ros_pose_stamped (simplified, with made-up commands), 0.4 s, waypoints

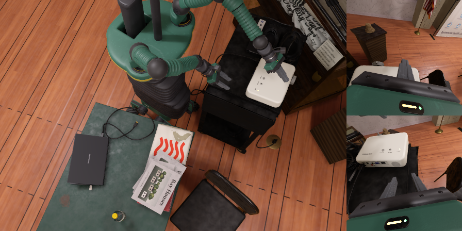R 525 9 421, 71 30 -64, 40 -92 1, 48. L 779 158 516, 81 -5 -58, -5 -100 1, 0. Base. Camera 707 -763 1819, -22 29 -93, 81 58 -1
right_pose: {position: {x: 0.5246, y: 0.0089, z: 0.4214}, orientation: {x: -0.886, y: -0.185, z: -0.418, w: 0.080}}
right_gripper: {position: 0.0478}
left_pose: {position: {x: 0.7792, y: 0.1580, z: 0.5162}, orientation: {x: 0.888, y: -0.019, z: 0.459, w: 0.017}}
left_gripper: {position: 0.0000}
base: {forward: 0.0000, left: 0.0000, turn_left: 0.000}

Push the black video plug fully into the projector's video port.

right_pose: {position: {x: 0.4764, y: -0.1193, z: 0.3639}, orientation: {x: -0.859, y: -0.335, z: -0.350, w: 0.166}}
left_pose: {position: {x: 0.7789, y: 0.1559, z: 0.5166}, orientation: {x: 0.888, y: -0.019, z: 0.459, w: 0.017}}
left_gripper: {position: 0.0001}
